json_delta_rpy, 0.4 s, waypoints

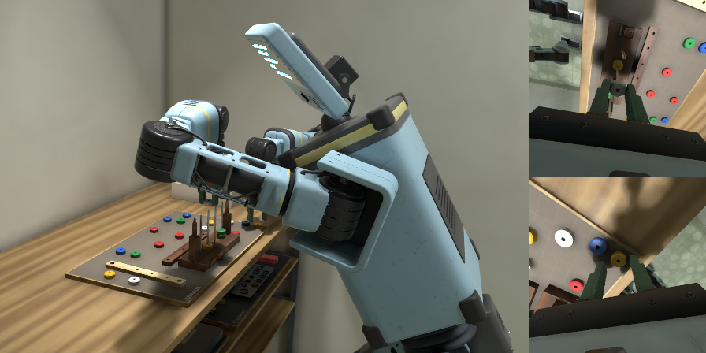R 399 -237 47, 0 0 -100, -67 -74 0, 38. L 441 20 168, 0 0 -100, 100 -1 0, 25. Base. Camera -96 1140 573, 32 -91 -26, -94 -34 5

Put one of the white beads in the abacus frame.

{"right": {"position": {"x": -1.5, "y": 0.6, "z": -18.3}, "rotation": {"roll": 0.0, "pitch": 0.0, "yaw": -0.1}}, "left": {"position": {"x": 1.7, "y": -0.8, "z": -21.4}, "rotation": {"roll": 0.0, "pitch": 0.1, "yaw": 0.0}, "grip": 0.00}, "base": {"forward": 0.0, "left": -0.2, "turn_left": 0.0}}
